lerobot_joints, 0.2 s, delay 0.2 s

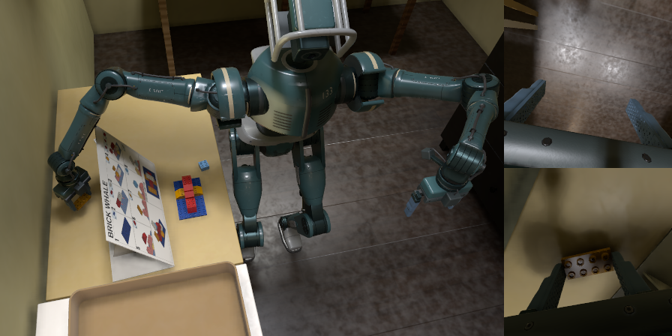R joints 63 111 -120 70 -53 45 73, 59 -727 30, -1 -1 -100, -74 67 0, 63. L joints 120 46 -104 92 110 -97 44, 477 246 351, 0 0 -100, 0 100 0, 110. Torso joints 352. Base. Camera 929 -372 1292, -57 16 -81, 22 98 4
{"right_j1.pos": 63.2, "right_j2.pos": 110.7, "right_j3.pos": -119.7, "right_j4.pos": 69.6, "right_j5.pos": -53.5, "right_j6.pos": 45.2, "right_j7.pos": 73.1, "right_grip.pos": 57, "left_j1.pos": 119.7, "left_j2.pos": 46.2, "left_j3.pos": -104.4, "left_j4.pos": 91.7, "left_j5.pos": 110.4, "left_j6.pos": -96.9, "left_j7.pos": 44.1, "left_grip.pos": 100, "t1.pos": 352.1, "forward.pos": 0.0, "left.pos": 0.0, "turn_left.pos": 0.0}

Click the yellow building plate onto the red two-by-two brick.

{"right_j1.pos": 55.5, "right_j2.pos": 119.3, "right_j3.pos": -95.6, "right_j4.pos": 83.5, "right_j5.pos": -66.5, "right_j6.pos": 57.4, "right_j7.pos": 70.6, "right_grip.pos": 49, "left_j1.pos": 119.7, "left_j2.pos": 46.2, "left_j3.pos": -104.4, "left_j4.pos": 91.6, "left_j5.pos": 110.4, "left_j6.pos": -96.9, "left_j7.pos": 44.1, "left_grip.pos": 100, "t1.pos": 352.0, "forward.pos": 0.1, "left.pos": 0.1, "turn_left.pos": 0.0}
